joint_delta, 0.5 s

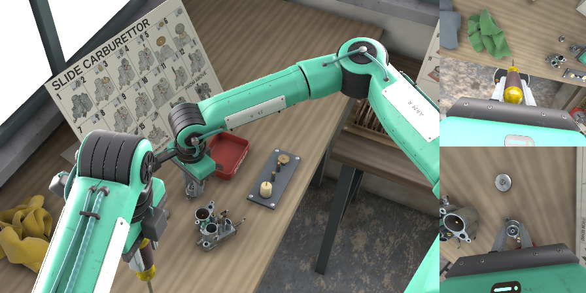R joints 97 27 -104 85 -83 80 -25, 657 -126 25, 0 0 -100, 99 -16 0, 26. L joints 124 42 -90 104 124 -105 81, 483 181 333, -5 -1 -100, 24 -97 0, 31. Torso joints 503. Base. Camera 139 433 1053, 40 -51 -76, -79 -61 -1

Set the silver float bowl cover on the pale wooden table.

R498500499499499498500516 L500500500500500500500469 B500500500
